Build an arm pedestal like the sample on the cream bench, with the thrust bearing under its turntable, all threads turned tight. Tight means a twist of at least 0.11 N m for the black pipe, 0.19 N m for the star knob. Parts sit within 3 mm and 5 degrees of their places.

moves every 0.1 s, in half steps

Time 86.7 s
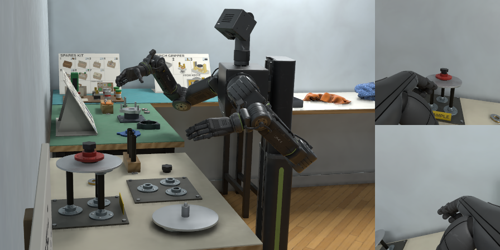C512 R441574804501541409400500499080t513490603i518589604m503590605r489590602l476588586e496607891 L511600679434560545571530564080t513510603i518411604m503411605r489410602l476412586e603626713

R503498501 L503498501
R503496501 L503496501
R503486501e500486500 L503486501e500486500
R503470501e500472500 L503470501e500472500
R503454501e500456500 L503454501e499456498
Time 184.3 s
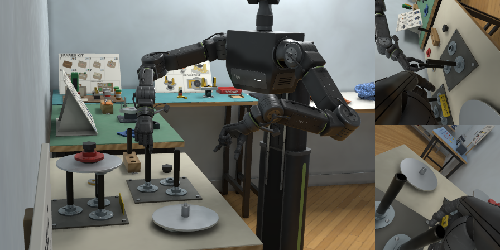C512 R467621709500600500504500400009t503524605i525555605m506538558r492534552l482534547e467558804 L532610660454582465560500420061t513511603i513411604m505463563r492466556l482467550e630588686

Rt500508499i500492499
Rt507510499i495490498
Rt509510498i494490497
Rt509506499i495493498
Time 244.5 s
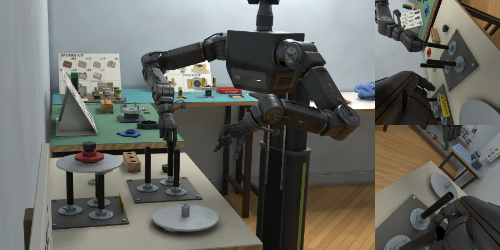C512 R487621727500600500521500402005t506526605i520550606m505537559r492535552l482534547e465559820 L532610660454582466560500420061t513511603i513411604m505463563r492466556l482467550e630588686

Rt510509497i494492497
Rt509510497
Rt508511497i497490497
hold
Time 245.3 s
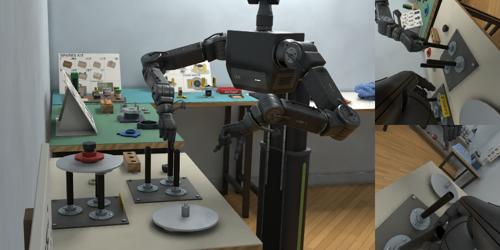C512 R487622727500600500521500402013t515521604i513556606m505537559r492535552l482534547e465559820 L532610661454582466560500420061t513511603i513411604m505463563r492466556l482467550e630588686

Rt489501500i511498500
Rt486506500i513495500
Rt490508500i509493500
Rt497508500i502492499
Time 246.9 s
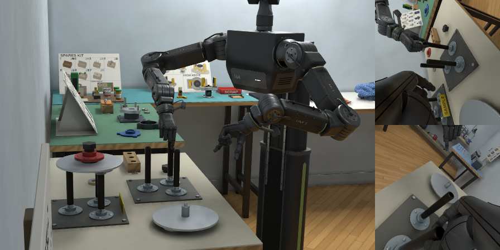C512 R487622727500600500521500402008t514524605i514553606m505537559r492535552l482534547e465559820 L532610660454582466560500420061t513511603i513411604m505463563r492466556l482467550e630588686

Rt502497499i498503499
Rt502496500i499504500
Rt497497500i502502500
Rt490500500i508500500
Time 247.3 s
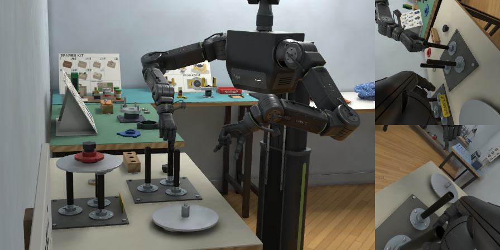C512 R487622728500600500521500402014t513520604i514556606m505537559r492535552l482534547e465559820 L532610661454582466560500420061t513511603i513411604m505463563r492466556l482467550e630588686

Rt486504500i513496500
Rt487507500i511494500
Rt494507500i505493499
Rt502509499i498491498
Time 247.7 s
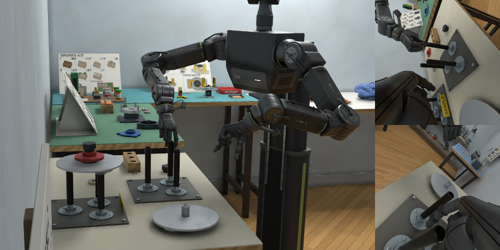C512 R487622727500600500521500402003t500527604i526550605m505537559r492535552l482534547e465559820 L532610661454582466560500420061t513511603i513411604m505463563r492466556l482467550e630588686

Rt508510499i494489498
Rt510507499
Ri495493498
Rt509506499i495493497
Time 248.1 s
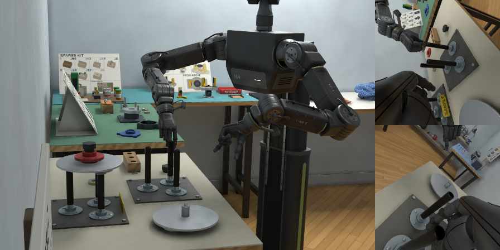C512 R487621727500600500521500402002t503528604i523548606m505537559r492535552l482534547e465559820 L532610661454582466560500420061t513511603i513411604m505463563r492466556l482467550e630588686

Rt510506499
Rt510507498i494493496
Rt511508497
Rt511509497i495491496
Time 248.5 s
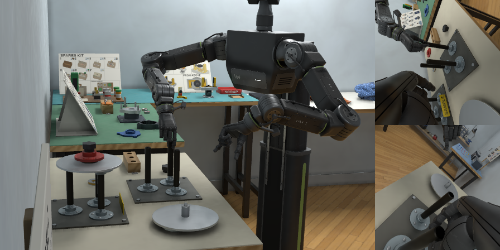C512 R487622727500600500521500402006t508525604i518552606m505537559r492535552l482534547e465559820 L532610660454582466560500420061t513511603i513411604m505463563r492466556l482467550e630588686

Rt510510497i496490497
hold
Rt505500500i497500500
Rt503498500i498502500
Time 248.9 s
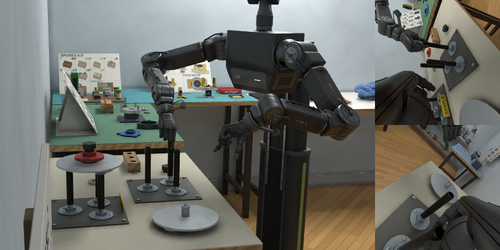C512 R487622727500600500521500402009t514523605i513554606m505537559r492535552l482534547e465559820 L532610661454582466560500420061t513511603i513411604m505463563r492466556l482467550e630588686

Rt503496499i499503499
Rt499496499i500502499
R501500502t493498500i506501500
Rt487502500i511498500
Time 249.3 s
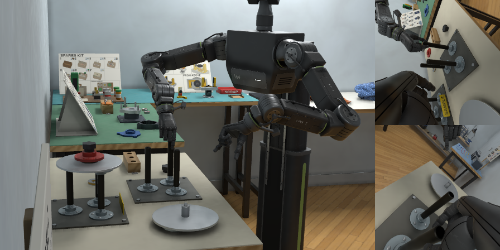C512 R487622727500600500521500402014t511520604i516556606m505537559r492535552l482534547e465559820 L532610661454582466560500420061t513511603i513411604m505463563r492466556l482467550e630588686

Rt486506500i513494500
Rt491508500i508493500
Rt499509500i501492499
Rt506510499i495490498
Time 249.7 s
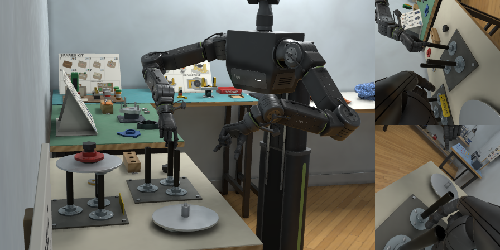C512 R487622727500600500521500402001t500529604i526548605m505537559r492535552l482534547e465559820 L532610661454582466560500420061t513511603i513411604m505463563r492466556l482467550e630588686

Rt509510499i494490497
Rt509506500i495493498
Rt509506499
Rt510506498i495493497
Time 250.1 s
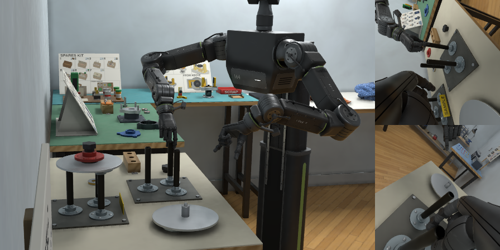C512 R487622727500600500521500402002t503528605i523548606m505537559r492535552l482534547e465559820 L532610661454582466560500420061t513511603i513411604m505463563r492466556l482467550e630588686

Rt510506498i494493497
Rt511507497i494493496
Ri494492496
Rt510510497i495491496
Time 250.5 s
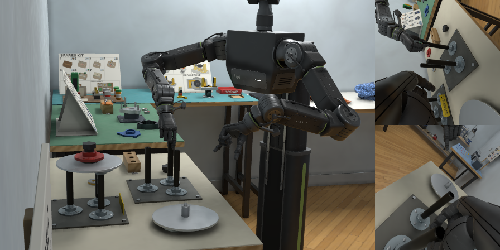C512 R487622727500600500521500402008t509524604i517552606m505537559r492535552l482534547e465559820 L532610660454582466560500420061t513511603i513411604m505463563r492466556l482467550e630588686

hold
Rt507512497i499489497
Rt503499500i499501500
R502498504t502496500i499504500
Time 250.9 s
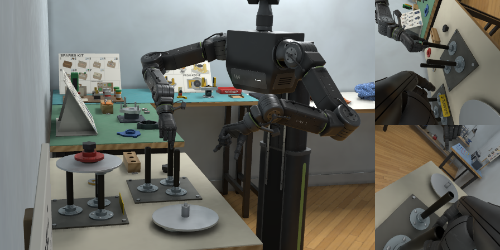C512 R487622727500600500521500402010t514523605i513554606m505537559r492535552l482534547e465559820 L532610660454582466560500420061t513511603i513411604m505463563r492466556l482467550e630588686

hold
Rt496497500i503502500
Rt489501500i509499500
Rt486505500i513495500
